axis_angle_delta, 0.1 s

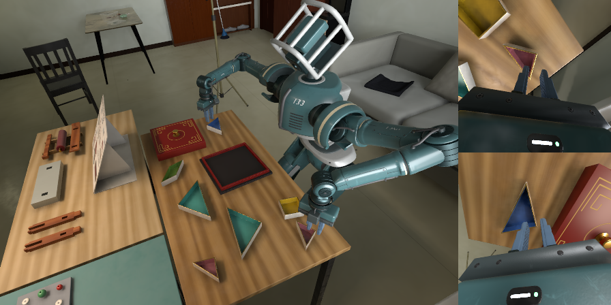R 349 -408 86, 0 0 -100, 86 51 0, 24. L 264 403 77, 0 1 -100, -52 86 1, 24. Base. Camera 674 811 858, -25 -73 -63, -92 38 -8

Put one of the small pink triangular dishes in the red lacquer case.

right position: 0.0 -0.1 -0.8; rotation: 0.36 -0.71 -0.61 0.3
left position: 0.0 0.0 0.0
base: 0.0 0.0 0.0
